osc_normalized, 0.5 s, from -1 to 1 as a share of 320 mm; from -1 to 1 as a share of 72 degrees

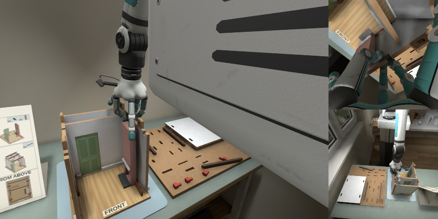R 560 116 228, 13 1 -99, 7 -100 0, 5, tips 0 -11 146, 111 -37 130, 6 8 146, -5 8 146, -112 -36 129. Base. Camera 58 258 469, 82 -45 -36, -46 -89 5

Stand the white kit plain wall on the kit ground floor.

[0.001, 0.016, -0.007, -0.011, 0.015, -0.007, 0.86, 0.000, 0.000, 0.000, 0.000, 0.000, 0.000, 0.000, 0.000, 0.000, 0.000, 0.000, 0.000, 0.000, 0.000, 0.000, 0.000, 0.000, 0.000]
